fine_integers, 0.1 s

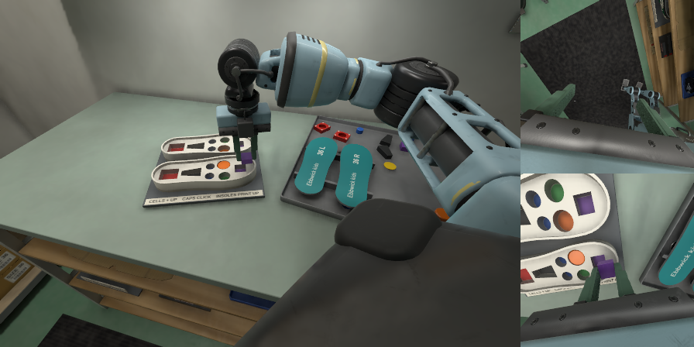R 529 -311 82, -2 0 -100, -54 -84 1, 26. L 359 480 320, 0 0 -100, 0 -100 0, 110. Base. Head -41 44. Camera 187 -54 424, 54 -48 -69, -66 -75 0
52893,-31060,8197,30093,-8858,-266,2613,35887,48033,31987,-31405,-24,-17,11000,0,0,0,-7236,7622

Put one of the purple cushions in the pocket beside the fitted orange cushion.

53748,-30229,7898,29937,-9527,-85,2034,35858,48012,32001,-31412,-25,-23,11000,-10,-5,0,-7229,7622
